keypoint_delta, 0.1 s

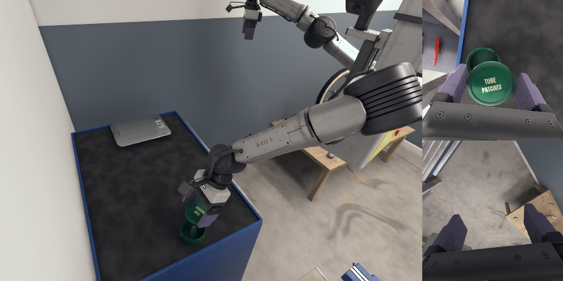R 192 289 1171, -1 100 0, 3 0 100, 94. L 2 546 380, -39 89 -24, -52 0 86, 77. Base. Camera 631, 5 62 78, 100 -7 0

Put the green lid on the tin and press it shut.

R500500500 L504508487504499490496499508 B500500500
